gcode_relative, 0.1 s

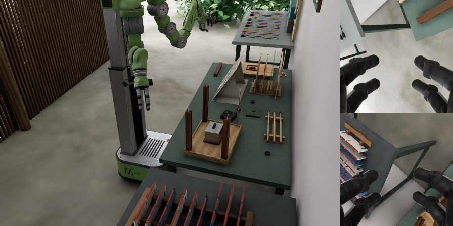R 330 -661 356, 27 -51 -82, -39 72 -58, 46, tips 18 -31 147, 18 31 147, -18 31 147, -18 -31 147. L 327 669 352, 27 50 -82, -39 -73 -57, 46, tips 19 31 147, 18 -31 147, -18 -31 147, -18 31 147. Base. Camera 867 -1748 1085, -30 79 -54, 94 33 -4

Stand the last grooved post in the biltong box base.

T1 G91 G1 X0.0 Y0.0 Z0.0 A0.0 B0.0 C0.0 S46.1
T2 G91 G1 X0.0 Y0.0 Z0.0 A0.0 B0.0 C0.0 S46.3
M100 (base) 0.4 7.0 0.0
